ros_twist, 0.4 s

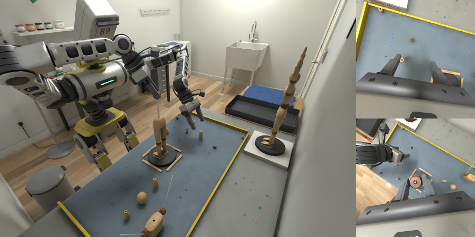R 440 -2 353, 35 34 -87, 70 -71 1, 32. L 529 180 143, 50 0 -87, 0 -100 0, 75. Base. Camera 867 -454 643, -49 68 -55, 82 58 -2

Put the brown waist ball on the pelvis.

right_twist: {linear: {x: 0.001, y: -0.002, z: -0.182}, angular: {x: 0.00, y: 0.00, z: 0.00}}
right_gripper: {position: 0.030}
left_twist: {linear: {x: 0.000, y: 0.000, z: 0.000}, angular: {x: 0.00, y: 0.00, z: 0.00}}
left_gripper: {position: 0.075}
cmd_vel: {linear: {x: 0.000, y: 0.000}, angular: {z: 0.000}}
